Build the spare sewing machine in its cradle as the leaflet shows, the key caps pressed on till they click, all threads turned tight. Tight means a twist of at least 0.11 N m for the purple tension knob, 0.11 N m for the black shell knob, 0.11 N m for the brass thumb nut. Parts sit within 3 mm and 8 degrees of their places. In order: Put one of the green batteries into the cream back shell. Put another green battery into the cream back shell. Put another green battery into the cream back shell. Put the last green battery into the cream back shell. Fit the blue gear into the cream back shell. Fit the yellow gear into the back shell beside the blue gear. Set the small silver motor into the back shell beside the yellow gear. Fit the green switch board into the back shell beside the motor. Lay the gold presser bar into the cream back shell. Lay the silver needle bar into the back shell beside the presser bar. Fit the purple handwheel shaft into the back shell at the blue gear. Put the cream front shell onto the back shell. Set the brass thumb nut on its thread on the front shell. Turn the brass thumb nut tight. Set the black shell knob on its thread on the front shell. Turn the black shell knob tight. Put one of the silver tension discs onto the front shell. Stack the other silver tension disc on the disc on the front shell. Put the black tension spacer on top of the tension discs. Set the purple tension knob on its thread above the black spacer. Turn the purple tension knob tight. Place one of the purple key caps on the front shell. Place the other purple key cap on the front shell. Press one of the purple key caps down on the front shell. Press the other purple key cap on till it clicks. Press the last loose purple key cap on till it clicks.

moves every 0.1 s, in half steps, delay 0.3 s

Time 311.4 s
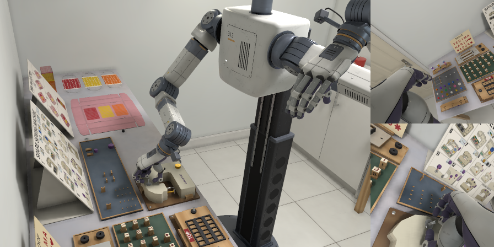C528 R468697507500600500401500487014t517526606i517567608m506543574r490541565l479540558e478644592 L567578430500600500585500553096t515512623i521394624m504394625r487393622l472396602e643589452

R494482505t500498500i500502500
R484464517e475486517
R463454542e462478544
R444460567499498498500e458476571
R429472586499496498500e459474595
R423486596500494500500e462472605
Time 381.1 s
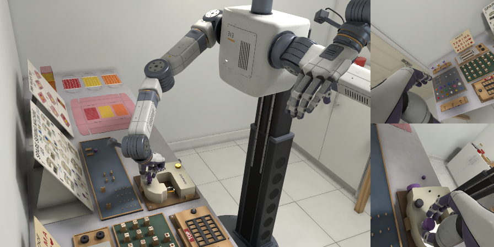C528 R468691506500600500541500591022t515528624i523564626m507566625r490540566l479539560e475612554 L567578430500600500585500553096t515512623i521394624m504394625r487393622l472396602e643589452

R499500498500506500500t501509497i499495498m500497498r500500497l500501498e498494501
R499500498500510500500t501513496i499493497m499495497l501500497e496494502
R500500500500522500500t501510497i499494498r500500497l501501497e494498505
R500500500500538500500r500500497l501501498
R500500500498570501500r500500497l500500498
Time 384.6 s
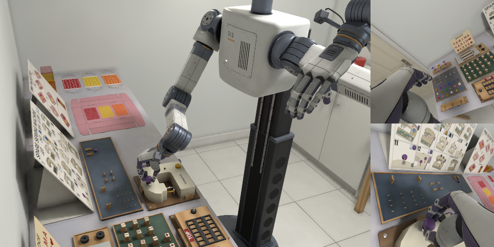C528 R469691506500600500411500545018t514530624i524562625m507563625r490543556l478542551e491647578 L566578430500600500585500553096t515512623i521394624m504394625r487393622l472396602e643589452

R500498500499498498500t500501500i500499500m500499500e486494503
R500498500499494498500t500498500i500502500m500502500e479492507
R500500500500486500500t500496500i500504500m500504500e476492510
R500500500500470500500t500496500i500504500m500505500
R500500500500452500500i500504500m500503500
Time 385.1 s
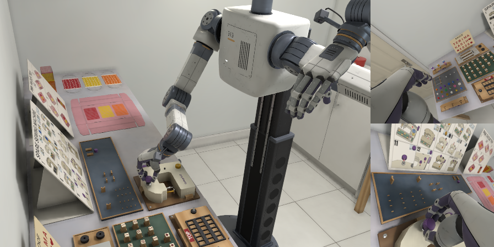C528 R468691506500600500410500544020t514529624i524562626m507564625r490543556l478542551e489646578 L567578430500600500585500553096t515512623i521394624m504394625r487393622l472396602e643589452

R500500500500428500500t501499500i500504500r500499502l500499501
R500500500500408500500r500498506l501498505e439484574
R499502503500400500500m500501500r500499505l500498504
R499500503501396497500r500499503l501498504
R501500502501396497500r500498503l501499503
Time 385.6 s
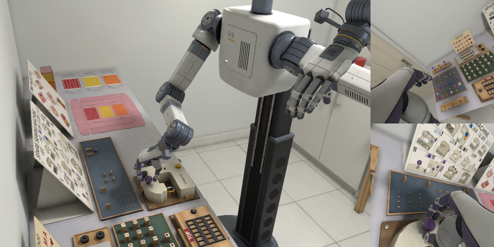C528 R468691506499600500400499505029t514525624i524569626m507569625r490542557l478541552e480644589 L567578430500600500585500553096t515512623i521394624m504394625r487393622l472396602e643589452

R500498500499402498500r500498503
R500500500497436499500r500499503l500500502
hold
Rl500500501
R501500497500500500500r500501501l500500501
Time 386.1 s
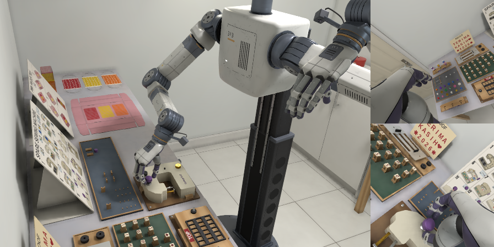C528 R468691506500600501430500428030t514525624i524570626m507570625r490539564l479539558e466636606 L566578430500600500585500553096t515512623i521394624m504394625r487393622l472396602e643589452

Rr500501501
R500500500t501504500i500494500m500495500
R499500503500502500500
Rt500504500i500494500m500495500
R501500502500504500500t500504500i500494500m500495500
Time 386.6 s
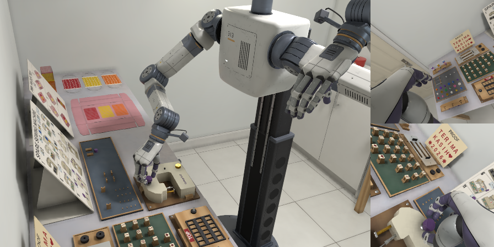C528 R469691506500600500435500424030t514525624i524569626m507569625r490540566l479539559e466636606 L567578430500600500585500553096t515512623i521394624m504394625r487393622l472396602e643589452

R500500500t500499500i500493500m500495500
R500500500500504500500t500501500i499497499m500499500
R500502500500504500500t501506498i499497498m499498498r500500499
R503502501500506500500t501513497i498495498m499496498r500500497l501501498
R501500502500516500500t501510497i499495498m500497498
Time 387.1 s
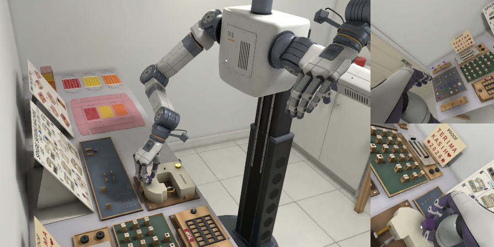C528 R468691506500600500433500426020t515527625i525562627m507563626r490540566l479539559e466636606 L566578430500600500585500553096t515512623i521394624m504394625r487393622l472396602e643589452

R500500500500528500500t501509498m500496499r500500497l501501497
R500500500500550500500i499494498r500500497
R500500500500574500500l500500498e545532448
R500500500500594500500r500500497l500500498
R500500500501600502500t502510498l500500498
